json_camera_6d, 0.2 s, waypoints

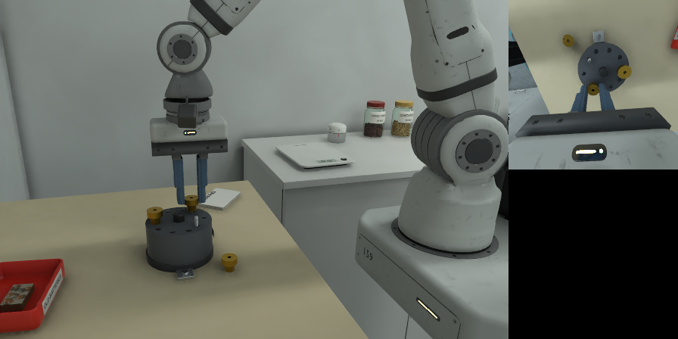R -100 40 670, -1 95 32, -97 6 -22, 21. Base. Camera 343, 1 -95 -32
{"arm": {"position": [-0.100, 0.040, 0.670], "rotation": [0.230, 0.318, -0.920, -0.973, 0.064, -0.221], "gripper": 0.021}, "base": [0.000, 0.000, 0.000]}

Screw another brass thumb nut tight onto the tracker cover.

{"arm": {"position": [-0.099, 0.040, 0.669], "rotation": [-0.279, 0.311, -0.908, -0.960, -0.100, 0.261], "gripper": 0.011}, "base": [0.000, 0.000, 0.000]}
